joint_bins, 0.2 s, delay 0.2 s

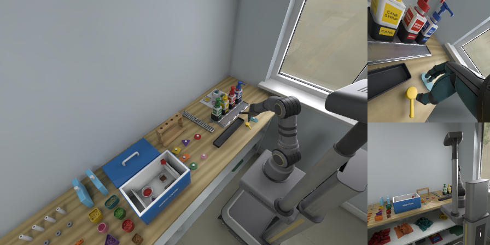R joints 18 17 -14 124 -65 19 96, 395 -262 75, 0 0 -100, 39 -92 0, 41, tips 13 12 104, 20 66 105, 5 66 105. Torso joints 582. Base. Camera 31 675 1059, 52 -44 -74, -70 -72 -6

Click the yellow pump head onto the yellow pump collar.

126 138 128 130 98 125 164 130 128 128 128 128 128 128 128 128 128 128 128 128 128
